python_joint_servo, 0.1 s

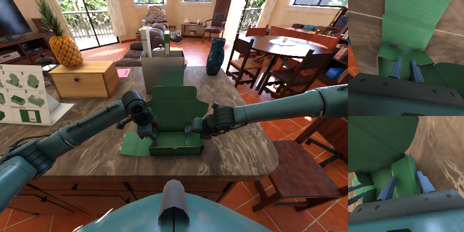R joints 98 37 -122 112 -125 41 -84, 486 -96 57, 43 29 -86, 3 -95 -31, 58. L joints 54 31 -60 104 58 -91 153, 469 88 64, 17 -18 -97, 98 6 16, 22. Torso joints 498. Base. Head 0 43. Camera 110 -1 511, 73 0 -68, 0 -100 0
right.servo_j([1.705, 0.652, -2.137, 1.949, -2.177, 0.720, -1.473])
right.gripper.move(0.058)
left.servo_j([0.939, 0.538, -1.055, 1.808, 1.012, -1.583, 2.674])
left.gripper.move(0.022)
torso.move(0.498)
base.move(0.000, 0.000, 0.000)
head.move(-0.001, 0.752)

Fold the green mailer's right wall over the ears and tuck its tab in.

right.servo_j([1.665, 0.590, -2.143, 1.955, -2.367, 0.871, -1.346])
right.gripper.move(0.043)
left.servo_j([0.930, 0.534, -1.069, 1.789, 1.003, -1.577, 2.667])
left.gripper.move(0.023)
torso.move(0.497)
head.move(0.001, 0.751)
